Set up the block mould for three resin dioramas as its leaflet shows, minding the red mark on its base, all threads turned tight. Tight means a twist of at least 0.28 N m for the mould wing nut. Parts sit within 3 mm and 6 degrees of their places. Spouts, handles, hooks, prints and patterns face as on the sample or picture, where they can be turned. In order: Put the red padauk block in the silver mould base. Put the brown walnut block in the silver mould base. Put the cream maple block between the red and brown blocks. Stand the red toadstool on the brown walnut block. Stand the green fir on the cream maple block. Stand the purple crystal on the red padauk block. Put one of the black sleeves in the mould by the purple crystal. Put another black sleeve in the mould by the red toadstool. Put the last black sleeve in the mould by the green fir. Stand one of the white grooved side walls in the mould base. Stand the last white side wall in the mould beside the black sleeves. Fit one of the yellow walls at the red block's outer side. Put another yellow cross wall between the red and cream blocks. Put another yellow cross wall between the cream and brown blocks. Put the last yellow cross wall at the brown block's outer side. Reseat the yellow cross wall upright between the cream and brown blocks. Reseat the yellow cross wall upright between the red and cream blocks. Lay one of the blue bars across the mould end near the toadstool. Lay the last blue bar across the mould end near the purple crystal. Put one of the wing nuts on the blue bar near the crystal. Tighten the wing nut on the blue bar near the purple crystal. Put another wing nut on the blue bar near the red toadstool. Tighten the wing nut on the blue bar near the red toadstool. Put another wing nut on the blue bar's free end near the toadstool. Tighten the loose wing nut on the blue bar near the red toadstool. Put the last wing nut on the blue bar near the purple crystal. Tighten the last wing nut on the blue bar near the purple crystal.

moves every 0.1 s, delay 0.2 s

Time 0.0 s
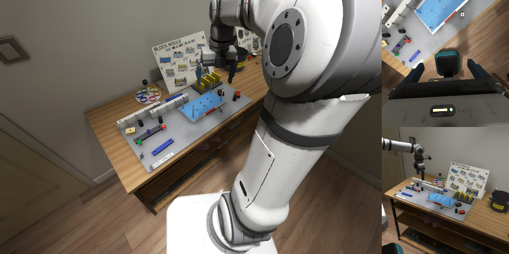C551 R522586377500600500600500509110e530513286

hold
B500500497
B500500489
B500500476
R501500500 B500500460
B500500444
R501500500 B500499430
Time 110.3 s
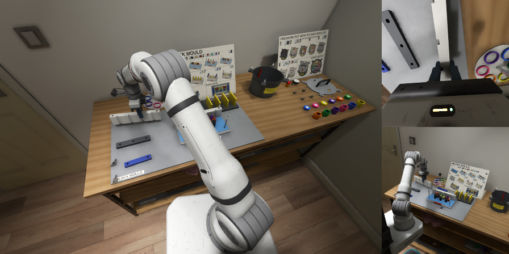C551 R435645393500600500496500600022e487544326

R529482491500531500500
R528482491500531500500
R528483491500532500500
R529483491499532500500
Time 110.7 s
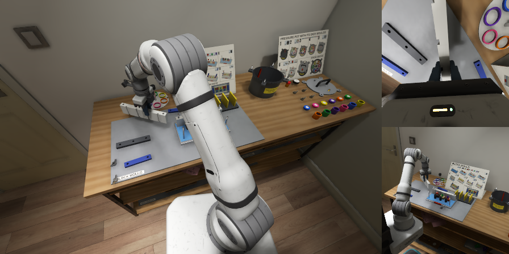C551 R447638389500600500541500591022e495535321

R529483491499531499500
R529482491500531499500
R529483491500532500500
R529483491500532500500
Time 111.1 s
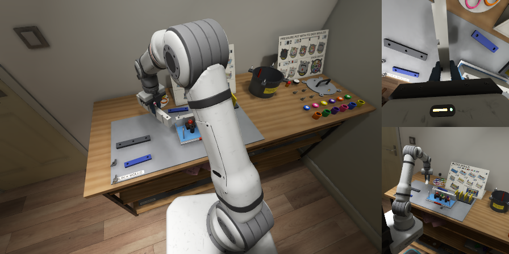C551 R457632386500600500574500567022e501529317

R528483491500531500500
R528484492500531499500
R529487491500531500500
R529491491500532500500
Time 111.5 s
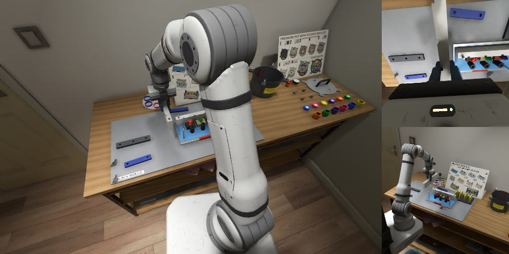C551 R471624381500600500598500521022e511522308

R529494491500532500500
R529495492500531499500
R528496491500531499500
R528497491500531499500
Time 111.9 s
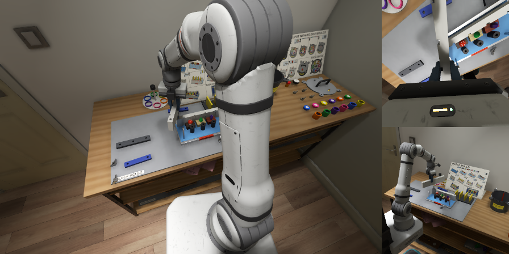C551 R483621378499600500597500475022e517518302

R529497491500531500500
R529497491500531500500
R529497491501532499500
R528498491501531499500
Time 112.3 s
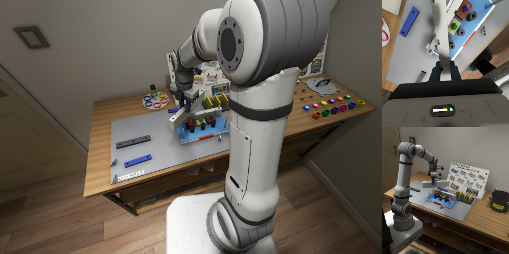C551 R495620374499600499576500435022e522516297

R526500492500529499500
R521505494500523500500
R514509496500516500500
R508509497500508500500
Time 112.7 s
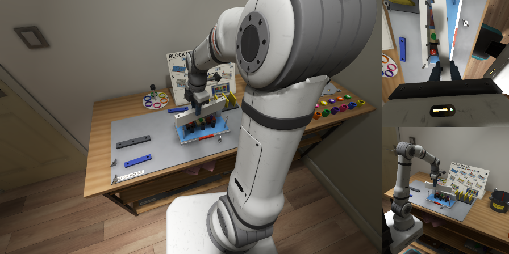C551 R507620370500600500540500409022e526514293

R503507499500503499500
R501505499
R500503500
hold
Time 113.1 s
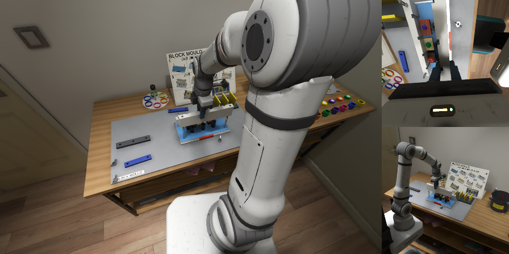C551 R510624369500600500530500405022e526515294

hold
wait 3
R500500500
R500502500
R501504500
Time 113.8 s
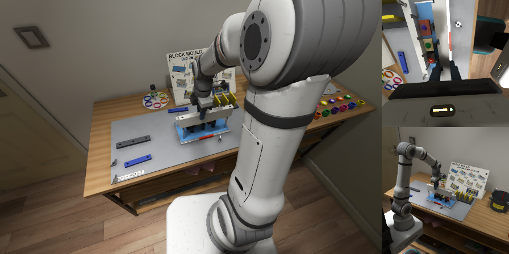C551 R510625369500600500530500405022e526515294

R501505500
R501505500
R500504500
R500504500
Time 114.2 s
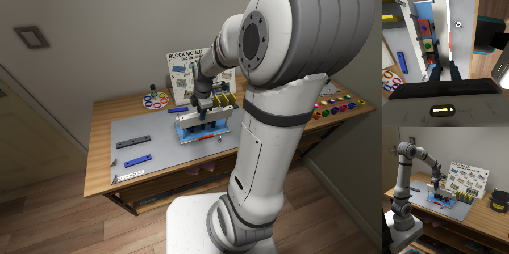C551 R510627369500600500530500405022e526515295

R500503500
hold
hold
R500500500
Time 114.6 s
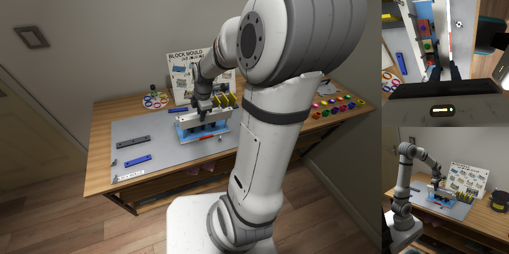C551 R510628370500600500530500405022e526515296

R500505500
R500512500
R500519499
R500524499501500500500
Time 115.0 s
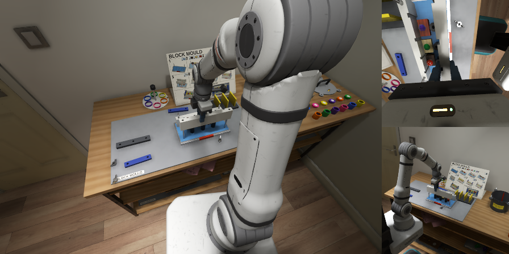C551 R510631370500600500530500405022e525516298

R500527500
R500526500
R501524500
R501520500
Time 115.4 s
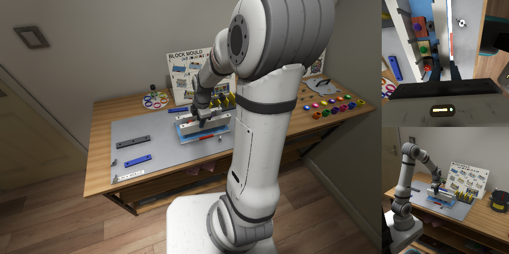C551 R510642370500600501530501405022e524518305

R500514499
R500509499
R500504500
hold
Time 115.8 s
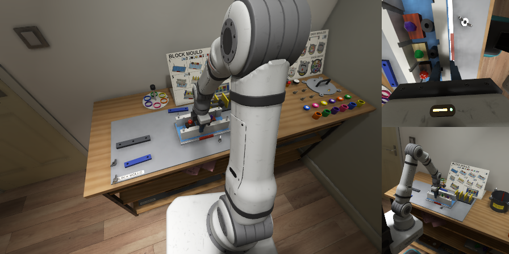C551 R510649369500600501530501405022e523520309

hold
R500499500
hold
hold
hold
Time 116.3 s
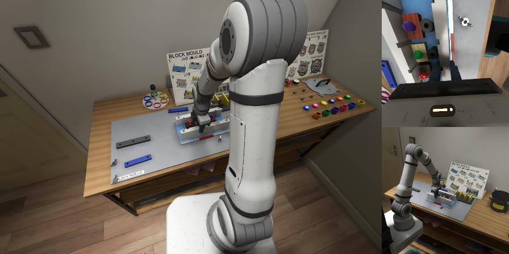C551 R510649370500600501530501405022e523521310

R500500500500500500510
R500500500500500500507
hold
hold
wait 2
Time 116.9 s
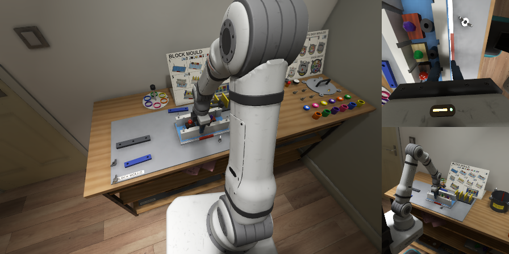C551 R510649370500600501530501405029e523521310

R500493500
R500485500
R500473501500499500500
R501465504500497500500
R504465515500488500500
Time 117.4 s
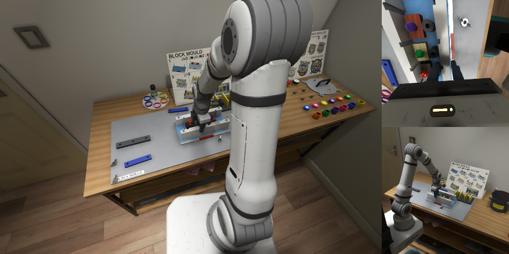C551 R510646370500600501530501405029e523520308

R508473528500477500491
R511488538499469500500
R512500543499465500500
R513506545500464500500
